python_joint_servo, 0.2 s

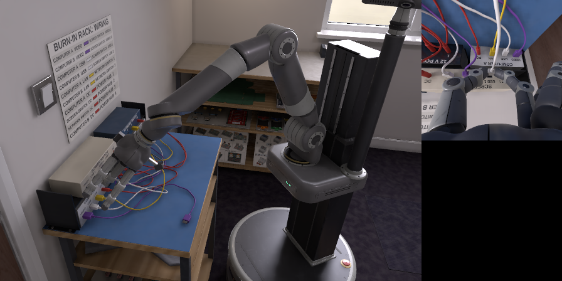R joints -3 22 3 97 -50 34 -35, 768 -14 112, 60 -24 -76, 43 90 6, 8, tips 0 -18 176, 30 124 158, 0 14 177, -30 121 160. Torso joints 534. Base. Camera 811 855 756, -34 -78 -52, -92 38 3
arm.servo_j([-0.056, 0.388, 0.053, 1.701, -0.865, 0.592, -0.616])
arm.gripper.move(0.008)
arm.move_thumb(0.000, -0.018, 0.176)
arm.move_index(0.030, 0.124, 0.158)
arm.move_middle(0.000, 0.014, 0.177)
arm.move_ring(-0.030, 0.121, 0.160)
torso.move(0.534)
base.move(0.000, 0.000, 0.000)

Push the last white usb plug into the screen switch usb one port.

arm.servo_j([-0.087, 0.406, 0.016, 1.694, -0.916, 0.570, -0.550])
arm.gripper.move(0.000)
arm.move_thumb(0.000, 0.019, 0.154)
arm.move_index(0.030, 0.127, 0.154)
arm.move_middle(0.000, -0.037, 0.142)
arm.move_ring(-0.030, 0.126, 0.155)
